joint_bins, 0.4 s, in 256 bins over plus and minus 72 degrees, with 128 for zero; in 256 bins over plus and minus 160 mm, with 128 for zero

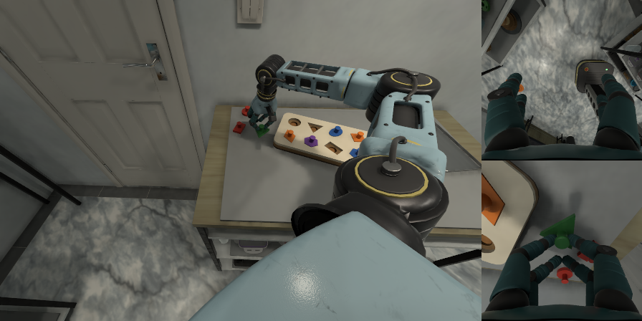R joints 73 82 -81 93 -99 75 131, 470 -493 73, 15 -8 -98, 48 88 0, 12, tips 19 -13 131, 19 15 131, -19 8 129, -19 -7 129. L joints 156 86 -135 109 -80 108 -67, 382 421 246, 0 0 -100, 0 -100 0, 112, tips 19 66 131, 19 -66 131, -19 -66 131, -19 66 131. Torso joints 676. Base. Head -43 51. Camera 109 -52 551, 46 -43 -78, -68 -73 0

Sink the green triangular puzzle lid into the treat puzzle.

127 147 131 124 136 127 110 0 128 128 128 128 128 128 128 128 128 128 128 128 128 128 128 128 128 128 128 255 128 128 128 128 128 128 128 128 128 128 128 128 128 128 128 128 128 128
